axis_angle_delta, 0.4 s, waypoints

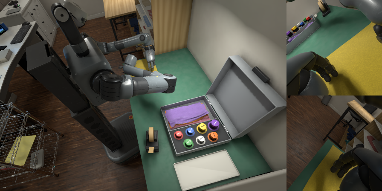R 315 199 776, 1 1 -100, 30 95 1, 58, tips 17 9 123, 27 84 125, 6 84 125, -13 40 67. L 463 149 777, -1 -1 -100, 30 95 -1, 57, tips 16 -10 123, 27 -84 125, 6 -84 125, -13 -40 67. Base. Camera 63 -652 1599, 20 56 -80, 86 -49 -13

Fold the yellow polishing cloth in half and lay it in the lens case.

right position: 0.0 0.0 -0.4; gripper: 5.5; thumb: 0.0 0.4 0.0; index: 0.0 -0.2 -0.1; middle: 0.0 -0.2 0.0; ring: 0.0 -0.1 0.0
left position: 0.0 0.0 -0.4; gripper: 5.6; thumb: 0.1 -0.3 0.0; index: 0.0 0.0 0.0; middle: 0.0 0.1 -0.1; ring: 0.0 0.0 0.0
base: 0.0 0.0 0.0
